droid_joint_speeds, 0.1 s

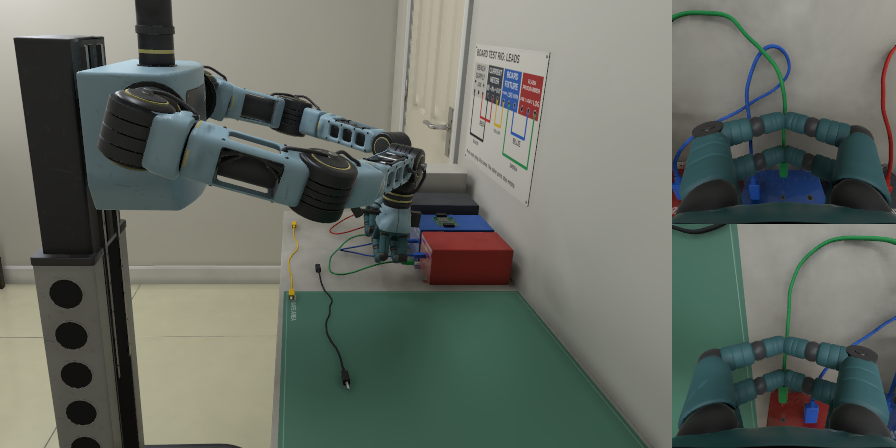R joints 72 2 -82 64 76 -91 -31, 486 31 36, -11 0 -99, -2 100 0, 0, tips 19 -4 111, 19 6 108, -19 5 107, -19 -5 107. L joints 71 41 -82 89 80 -90 -42, 485 188 35, -12 0 -99, 0 100 0, 0, tips 19 6 110, 19 -5 110, -19 -6 107, -19 6 107. Torso joints 669. Base. Camera 291 -1075 509, 8 94 -33, 100 -7 3

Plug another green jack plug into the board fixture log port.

[-0.01, 0.04, 0.00, 0.04, 0.00, 0.00, 0.00, 1.00, 0.000, 0.000, 0.000, 0.000, -0.006, -0.011, 0.000, 0.000, 0.000, 0.000, 0.000, 0.000, 0.00, -0.01, 0.00, 0.00, 0.00, 0.00, 0.01, 1.00, 0.000, 0.000, 0.000, 0.000, 0.000, 0.000, 0.000, 0.000, 0.000, 0.000, 0.000, 0.000, 0.000, 0.000, 0.000, 0.00]
